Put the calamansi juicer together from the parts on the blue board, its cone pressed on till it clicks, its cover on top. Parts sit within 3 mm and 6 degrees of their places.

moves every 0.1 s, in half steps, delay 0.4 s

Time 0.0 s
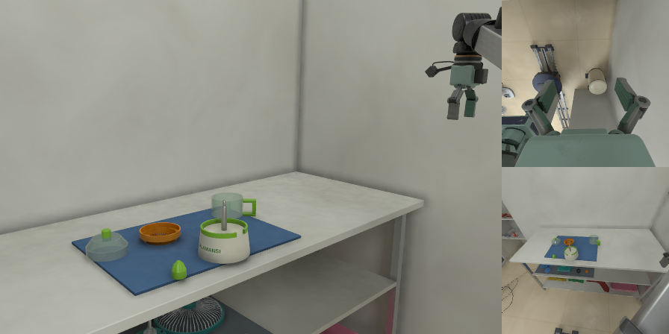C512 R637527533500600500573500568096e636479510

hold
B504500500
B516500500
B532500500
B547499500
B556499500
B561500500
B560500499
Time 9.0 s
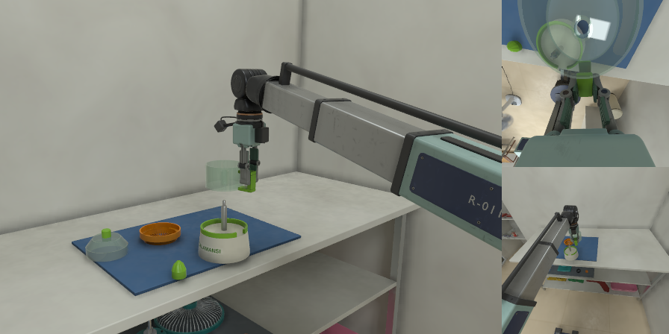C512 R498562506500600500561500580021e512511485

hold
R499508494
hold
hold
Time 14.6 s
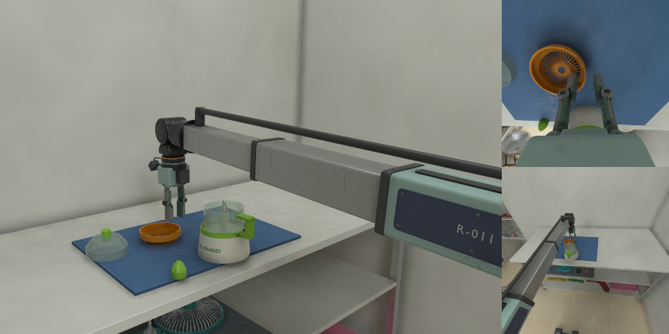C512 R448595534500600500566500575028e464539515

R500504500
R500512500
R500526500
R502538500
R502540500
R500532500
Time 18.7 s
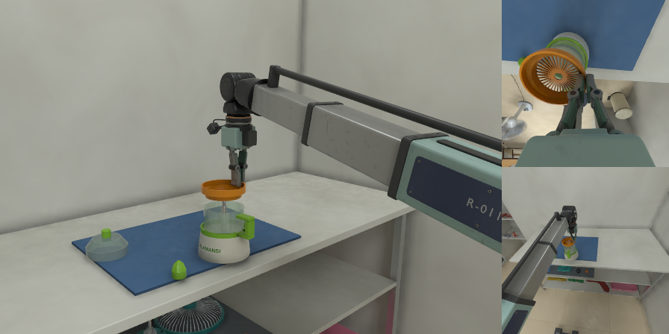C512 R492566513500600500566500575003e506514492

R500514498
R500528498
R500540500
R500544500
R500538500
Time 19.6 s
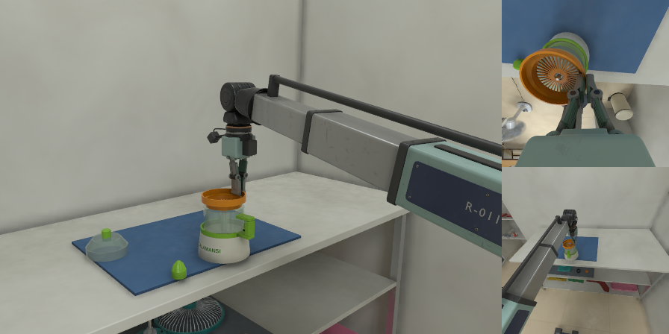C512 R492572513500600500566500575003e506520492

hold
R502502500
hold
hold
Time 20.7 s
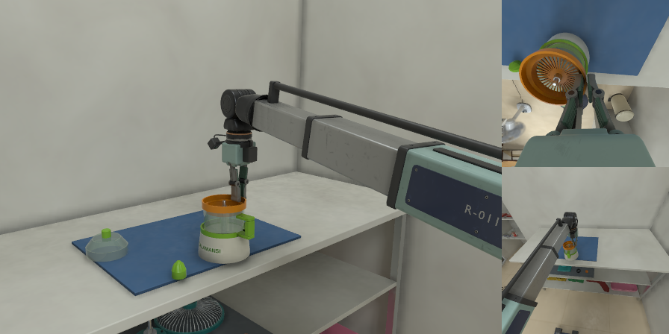C512 R492575513500600500566500575018e506522492

R500486498
R495468495
R488450485
R469442460
R449444430500500500515
R429460402
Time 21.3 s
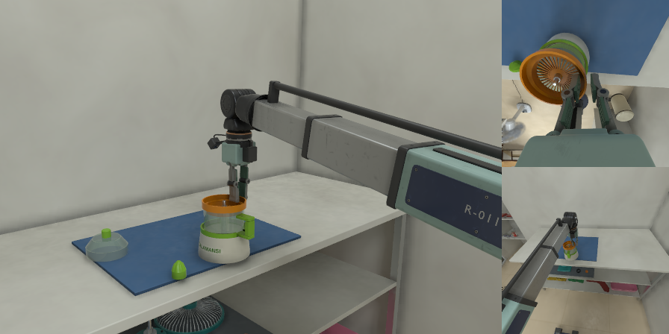C512 R492574512500600500566500575018e506521492

R417480386500500500529
R412502378
R412520376500500500516
R414544380
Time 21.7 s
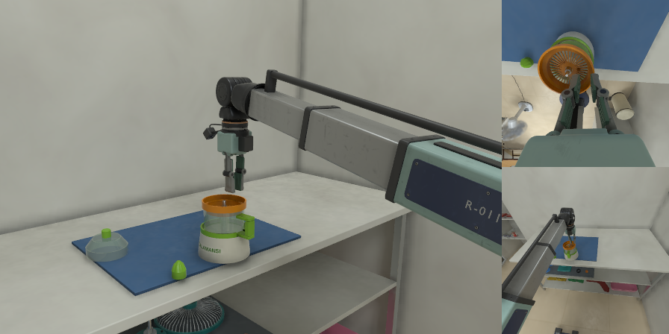C512 R487566506500600500566500575018e501513484

R419566387
R429592402
R441610421
R459614445
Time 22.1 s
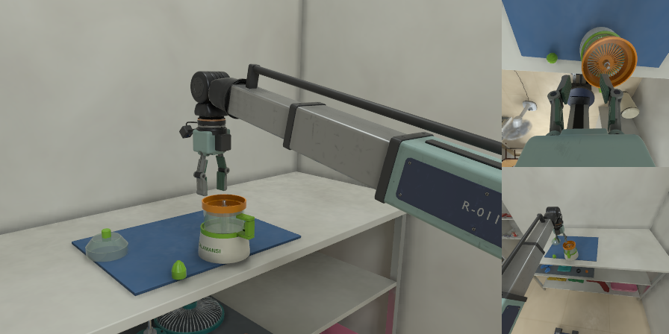C512 R474566488500600501566500575056e489515468

R475606465
R488580481
R495552491
hold
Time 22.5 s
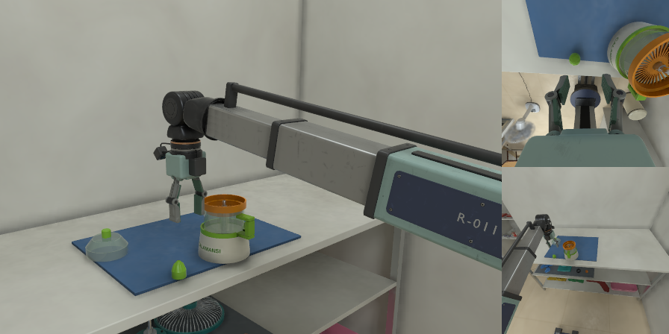C512 R463579474500600501566499575056e481528456

hold
R500504500
hold
hold
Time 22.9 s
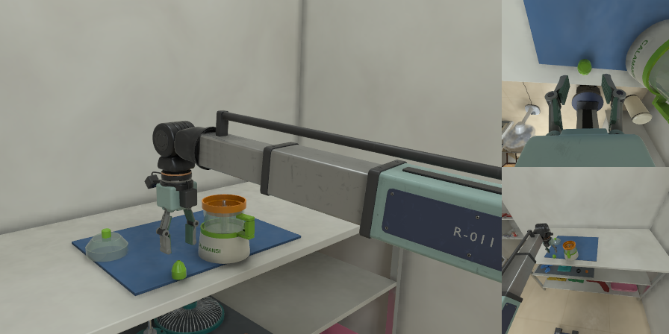C512 R461592470500600500566500575056e480537454

hold
R500504500
R500512500
R500530500
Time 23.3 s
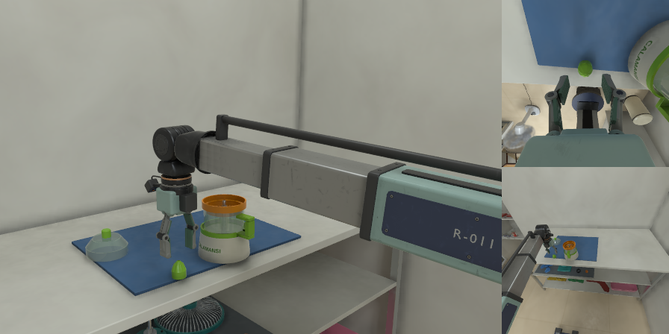C512 R461593470500600500566500575056e480537454

R500548500
R500560500498500498500
R500562500
R500550500
R500536500500500500500
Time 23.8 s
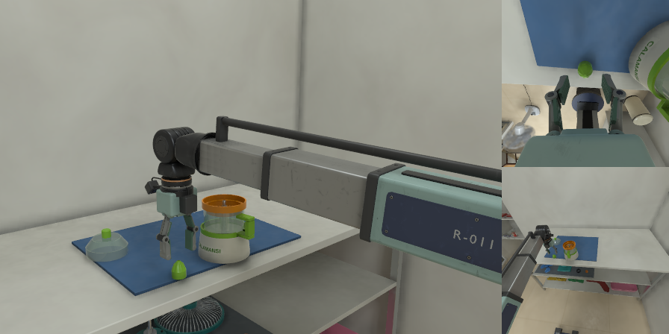C512 R461595470500600500566500575056e480540454

R500520500
hold
hold
R500502500500500500460
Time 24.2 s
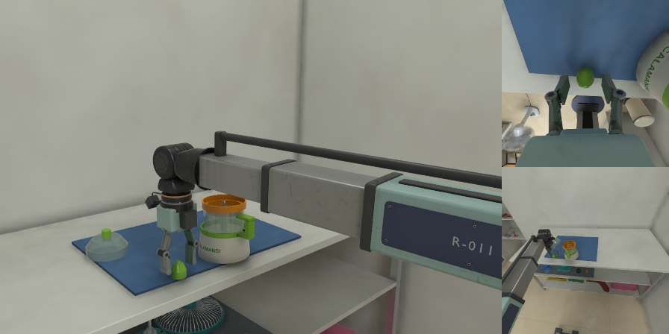C512 R461604470501600499566500575056e479548454

R500500500500500500460
R500500500500500500460
R500500500500500500460
R500500500500500500470
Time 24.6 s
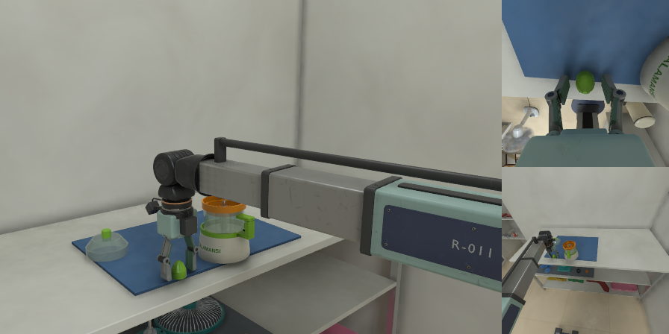C512 R461605470500600500566500575056e480549454

hold
hold
hold
hold
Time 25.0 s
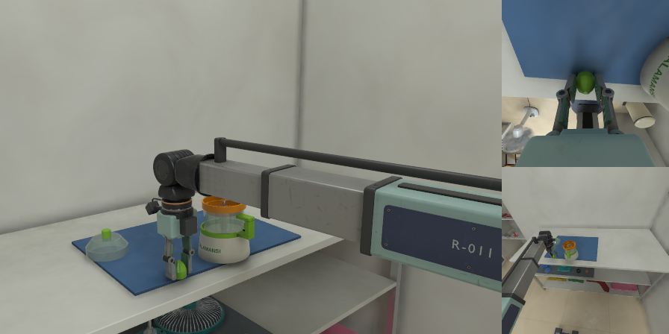C512 R461605470500600500566500575030e480549454

hold
R500494500
R500484500
R500458502
R502428504
R507394511
R515370520
R525358537
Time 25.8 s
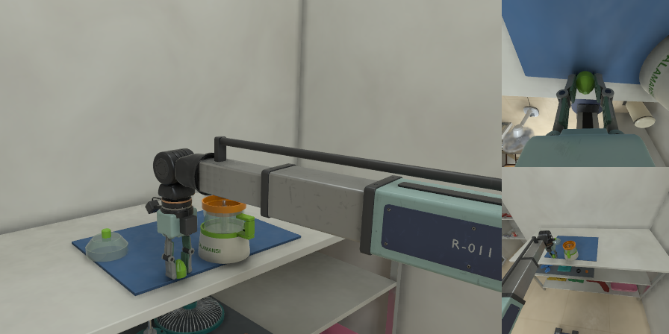C512 R461604470500600500566500575030e480547454

R535360554
R550374574
R564394593
R576424609
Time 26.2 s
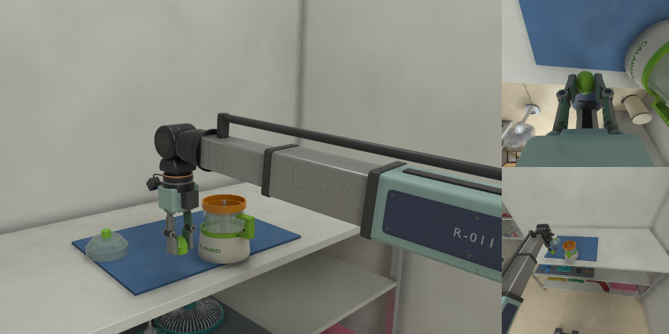C512 R462586473500600500566500575030e481532456

R582452619
R577486611
R567508596
R547520567
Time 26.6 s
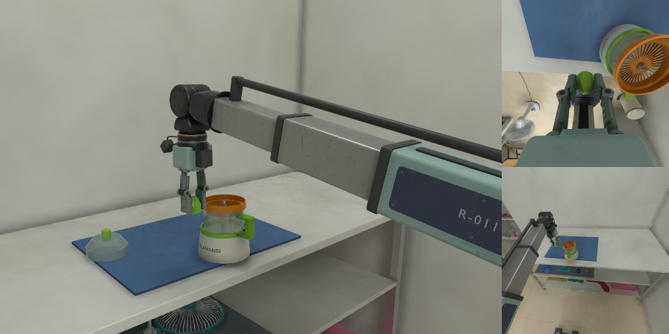C512 R471568485500600500566500575030e488516468

R527520541
R512516519
R505508507
hold
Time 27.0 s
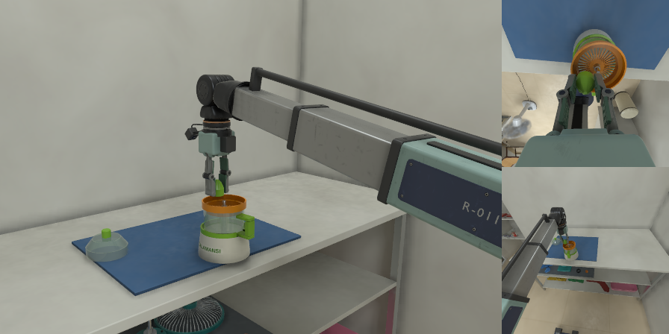C512 R482567501500600499566500575030e497515482

hold
hold
R500506500
R500512500
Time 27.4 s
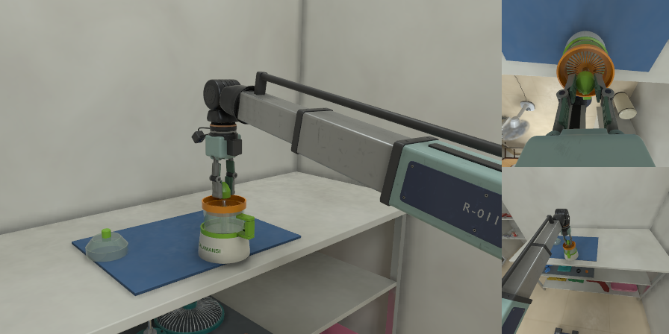C512 R483569503500600500566500575030e498517484

R500520500
R500522500
R500522500
R500520500
R500520500
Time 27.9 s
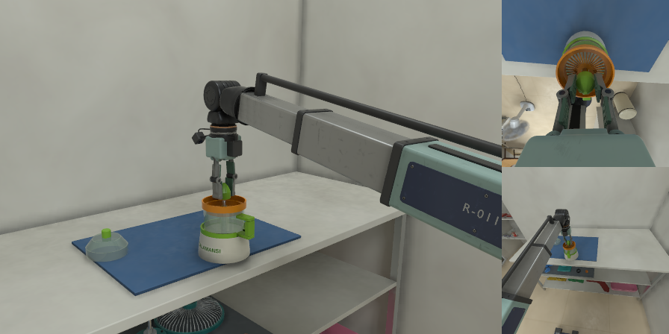C512 R483571503500600500566500575030e498518484

R500520500
R500520500
R500518500
R500522500498498500500
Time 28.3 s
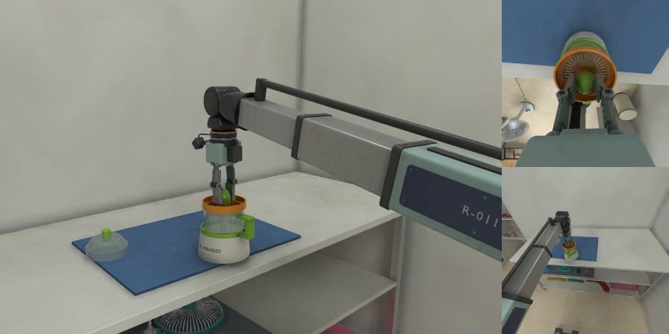C512 R483574503500600500566500575030e498521484

R500526500
hold
hold
hold
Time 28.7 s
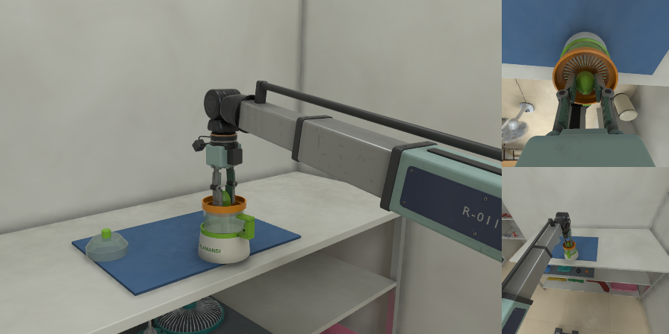C512 R484575503500600500566500575030e499522484

hold
R500514500
R500506500
R500500500
R500498500
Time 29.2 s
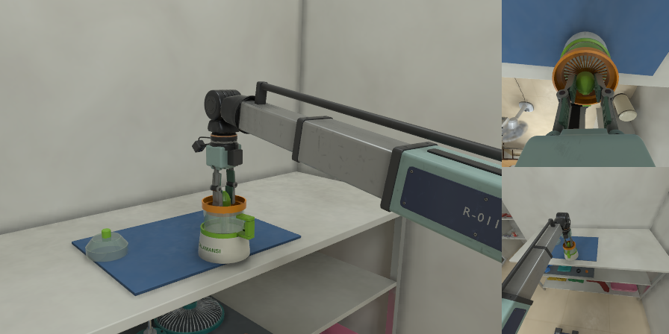C512 R484575503500600500565500576030e499522484

R500496500
hold
hold
R500496500500502500516
hold
